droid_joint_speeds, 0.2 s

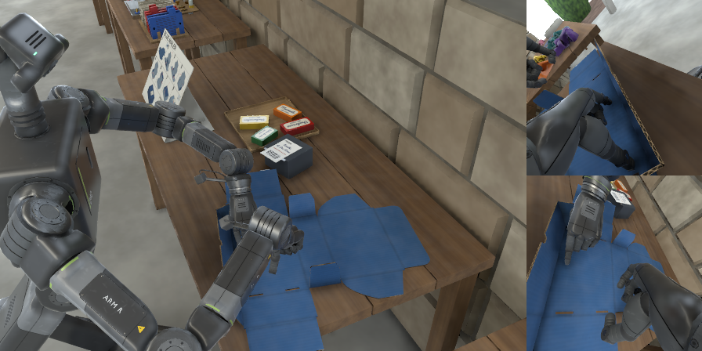R joints 52 43 -52 103 73 -71 -14, 469 -138 106, -4 -3 -100, 49 87 -5, 30, tips 16 16 107, 16 78 108, 6 44 74, -10 40 66, -22 39 60. L joints 55 34 -73 97 83 -59 -41, 400 36 16, 0 0 -100, 6 100 0, 71, tips 15 11 123, 15 -105 124, 6 -44 74, -10 -40 66, -21 -39 60. Torso joints 294. Base. Camera 322 -920 973, 13 78 -61, 98 -20 -6

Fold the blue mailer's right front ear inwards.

[-0.31, 0.52, 0.05, 0.91, -0.32, -0.07, 0.86, 0.69, 0.000, 0.000, 0.000, 0.000, 0.000, 0.000, 0.000, 0.000, 0.000, 0.000, 0.000, 0.000, 0.000, 0.000, 0.000, -0.09, 0.00, -0.03, -0.05, -0.04, 0.07, -0.08, 0.26, 0.000, 0.000, 0.000, 0.000, 0.000, 0.000, 0.000, 0.000, 0.000, 0.000, 0.000, 0.000, 0.000, 0.000, 0.000, 0.000, 0.000, 0.000, 0.00]
